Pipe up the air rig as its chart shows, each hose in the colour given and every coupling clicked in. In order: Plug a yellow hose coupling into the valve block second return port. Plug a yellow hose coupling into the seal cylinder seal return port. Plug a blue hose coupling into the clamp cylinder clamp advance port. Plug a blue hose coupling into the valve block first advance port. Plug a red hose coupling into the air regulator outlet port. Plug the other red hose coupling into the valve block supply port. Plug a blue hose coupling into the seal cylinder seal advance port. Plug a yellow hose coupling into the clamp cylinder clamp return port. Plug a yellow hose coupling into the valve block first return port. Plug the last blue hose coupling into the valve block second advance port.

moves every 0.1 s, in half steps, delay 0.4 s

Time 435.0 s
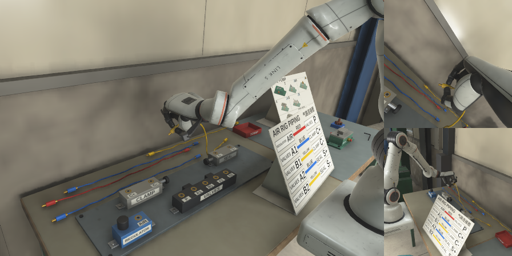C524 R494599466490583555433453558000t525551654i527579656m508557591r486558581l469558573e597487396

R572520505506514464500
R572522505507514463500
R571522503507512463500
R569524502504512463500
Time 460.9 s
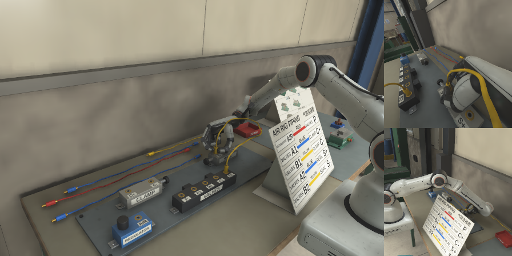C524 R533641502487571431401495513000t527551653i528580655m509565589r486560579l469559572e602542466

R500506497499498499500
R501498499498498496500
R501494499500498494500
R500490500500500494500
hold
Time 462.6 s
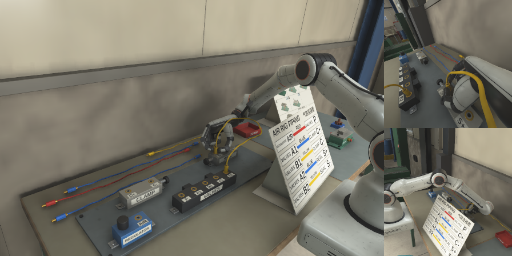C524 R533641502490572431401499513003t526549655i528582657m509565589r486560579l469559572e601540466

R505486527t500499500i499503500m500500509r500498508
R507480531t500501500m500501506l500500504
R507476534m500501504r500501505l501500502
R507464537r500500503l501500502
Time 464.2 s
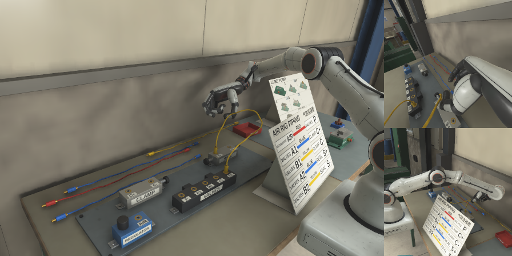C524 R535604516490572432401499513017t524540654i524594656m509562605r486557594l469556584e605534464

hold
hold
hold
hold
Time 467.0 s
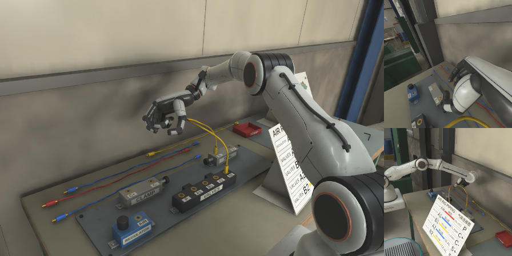C524 R480604465490572431401499513017t524540654i524594656m509562605r486557594l469556584e550535413

hold
R478506491501504499500
R453514483504508498500
R425524475506514500500
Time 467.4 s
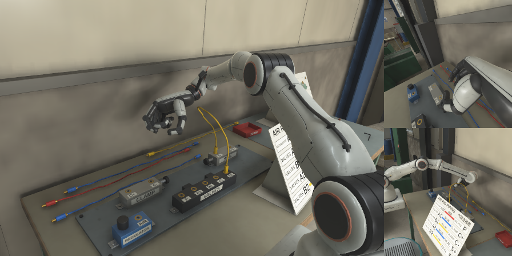C524 R480604465490572431401499513017t524540654i524594656m509562605r486557594l469556584e550535413

R411528472507518498500
R404530468507520498500
R402530467508524497500
R402530464510526498500
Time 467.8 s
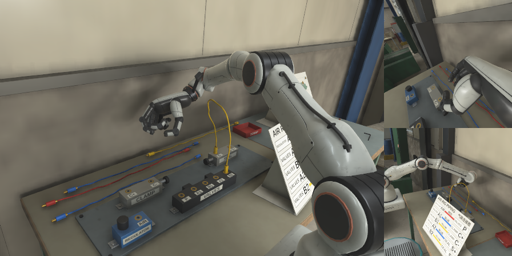C524 R475606464489572432401500516017t524540654i524593656m509562605r486557594l469556584e548533412

R404528463510526498500
R405528461510528498500
R404530460511530497500
R406532457511530497500
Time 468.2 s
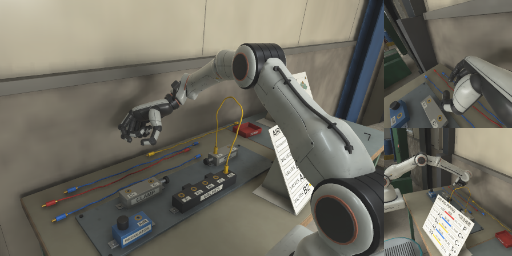C524 R455613458481575436404501529017t524540654i524593656m509562605r486557594l469556584e541528407

R406532454513530498500
R410534453513530498500
R415540454511532497500
R428556457510530495500
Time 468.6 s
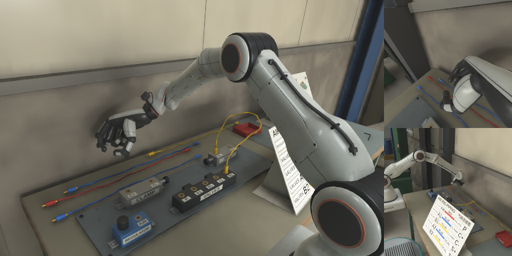C524 R434620451472579445412502547017t524540654i524593656m509562605r486557594l469556584e533522398

R446570467508524494500
R470566480507516495500
R493548493504508498500
R503524500
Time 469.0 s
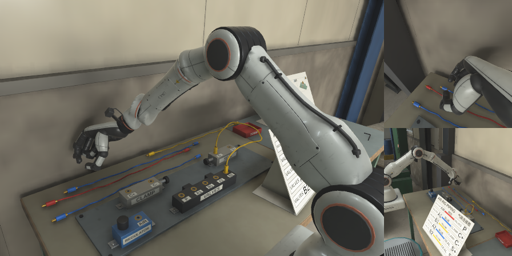C524 R412630441463583458425500566017t524540654i524593656m509562605r486557594l469556584e521520388

hold
hold
R501498499
hold
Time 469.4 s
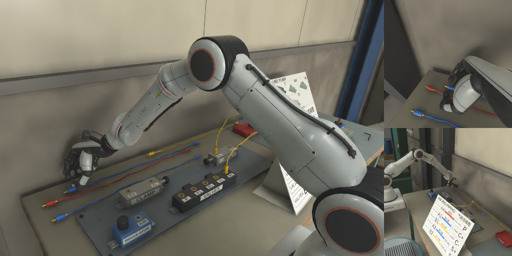C524 R406642438462585464432500573017t524540654i524593656m509562605r486557594l469556584e517524386

hold
hold
hold
hold
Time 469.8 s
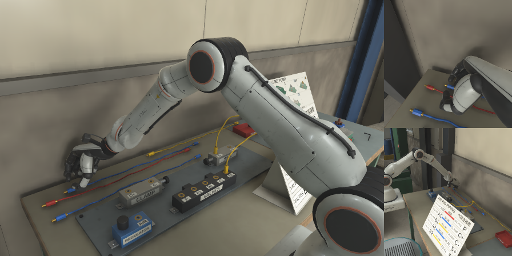C524 R406643438462586465432500573017t524540654i524593656m509562605r486557594l469556584e516525386

hold
hold
hold
hold
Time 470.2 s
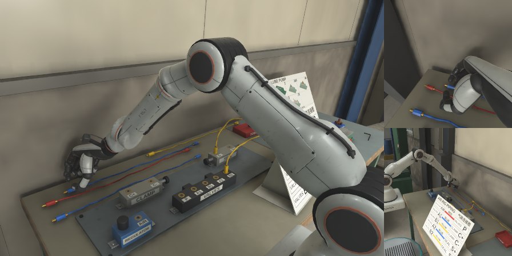C524 R406643438462586465432500573017t524540654i524593656m509562605r486557594l469556584e516525386

hold
hold
hold
R487506485500502500500
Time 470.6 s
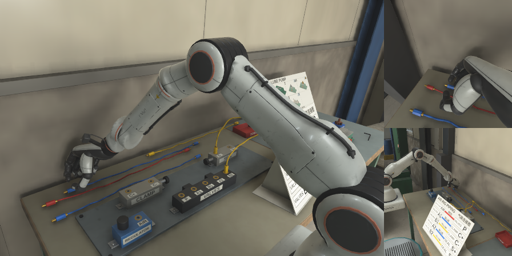C524 R406643438462586465432500573017t524540654i524593656m509562605r486557594l469556584e516525386

R471516470500504500500
R460524458501506499500
R459526459501506499500
R465526465500506500500
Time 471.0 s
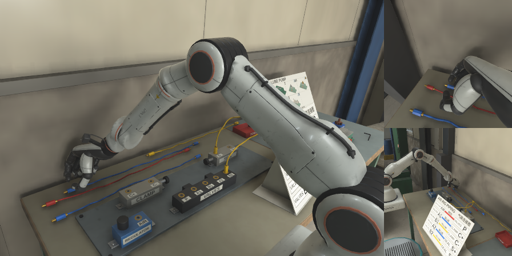C524 R406643438462586465432500573017t524540654i524593656m509562605r486557594l469556584e516525386

R475524474
R487522485501502501500
R493520493
R498518496
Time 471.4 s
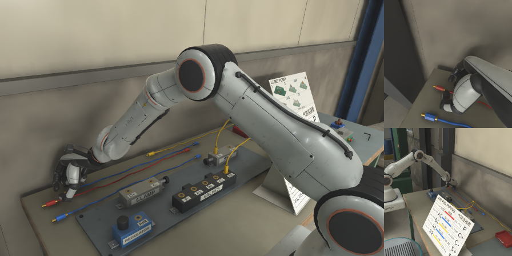C524 R396649429461586466435501576017t524540654i524593656m509562605r486557594l469556584e510529382

R501524496
R503524494
hold
Rr500500501
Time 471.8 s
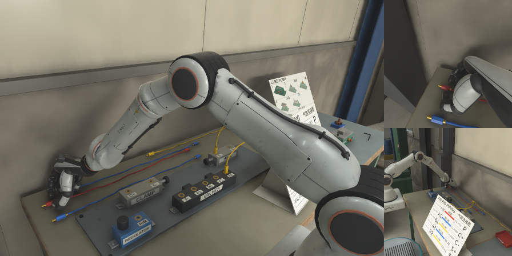C524 R394653427461586468436499577017t524540654i524593656m509562605r486557594l469556584e508532381

hold
hold
R507510490
R507502490
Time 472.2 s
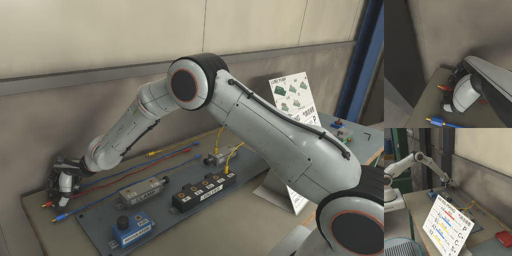C524 R393653428461587470436498577017t524540654i524593656m509562605r486557593l469556584e507532381

R509500487492496503500
R513502482493494502500
R511510485
R507518490496498502500
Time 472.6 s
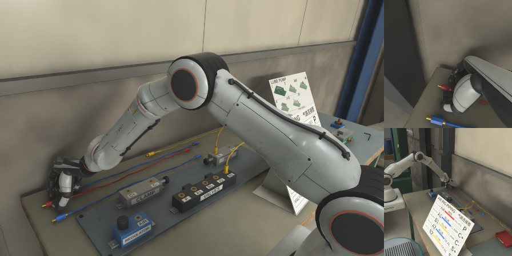C524 R394653427461587470436498577017t524540654i524593656m509562605r486557594l469556584e507532381

R505520494
hold
hold
hold
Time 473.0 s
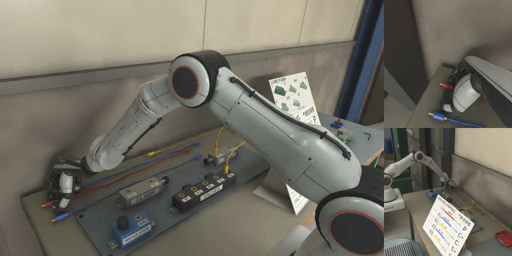C524 R395653425462587468434499575017t524540654i524593656m509562605r486557594l469556584e508531381

hold
R507516493t500505500i500495500
R507514493
hold
Rt500502500i500497500
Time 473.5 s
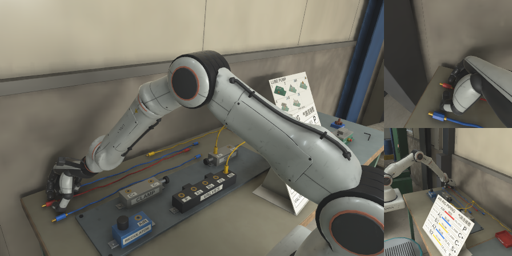C524 R395653426462587469434498575017t524540654i524593656m509562605r486557594l469556584e508531381

Ri500498500
Rt500497500i500499500
Rt501501499i501495499m500500498r500500498l501500499
Rt501506498i501492497m500499495r500500496l501501496
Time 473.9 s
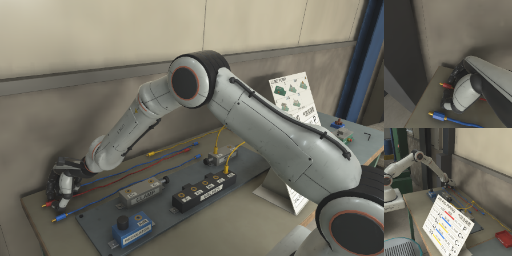C524 R395653425462587469434498575009t524545655i525589657m509562605r486557594l469556584e508531381

Rt501511496i502489495r500500496
Rt502516494i503485493m500500495r500500496l501501496
R508514494t502519491i503483491m500500495r500501496l501501497
Ri503483491r500501496l501501497
Rt502521490i503482491m500500496r500501496l500501497
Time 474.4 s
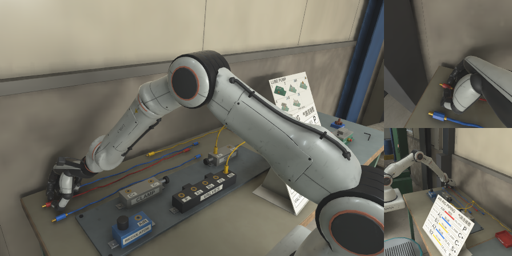C524 R395653425462587469434498575002t525548653i526582655m509561602r485557591l470556582e508531381

Rt503522488i503484492m500500496r500501496l500501497
Rt502518491i501488496m500500496r500501496l500501497
Rm500501496r500501497l500501497
Ri499487495r500502497l500501497
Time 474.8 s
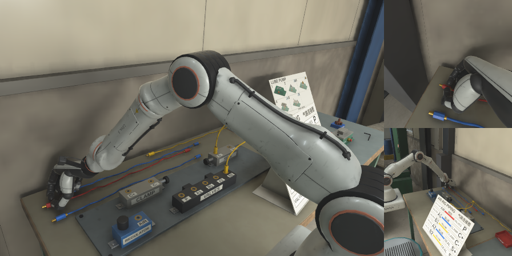C524 R395653425462587468434498575000t525549655i527578652m509561596r486557586l470558578e508531381

Rt504517491i502485493m500502498
Rt504518491m500502499r500502499
Ri503484492r499502499
Rm498495500
